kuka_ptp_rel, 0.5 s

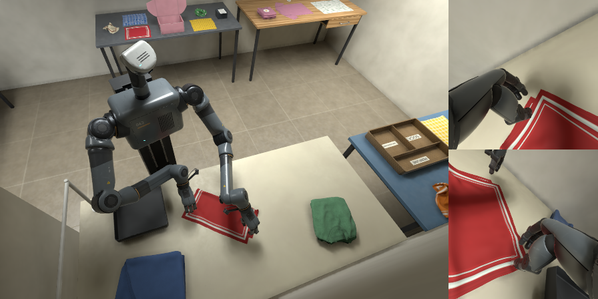R joints 57 35 -105 118 15 -90 127, 401 -7 75, -1 -1 -100, 97 -24 -1, 32, tips 17 23 124, 26 71 125, 6 71 125, -15 71 121. L joints 30 23 -37 74 10 -59 49, 676 169 77, 0 -1 -100, -99 -12 1, 29, tips 17 -25 123, 26 -70 125, 6 -70 124, -13 -40 66. Torso joints 769. Base. Camera 869 -169 1252, -46 36 -81, 57 82 4

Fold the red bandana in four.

R: PTP_REL {A1 0.19, A2 7.64, A3 -2.04, A4 2.17, A5 -4.22, A6 7.82, A7 -3.68}
R: GRIP(31.5)
L: PTP_REL {A1 6.37, A2 -10.13, A3 -0.88, A4 -12.82, A5 -10.43, A6 -6.45, A7 17.72}
L: GRIP(31.4)
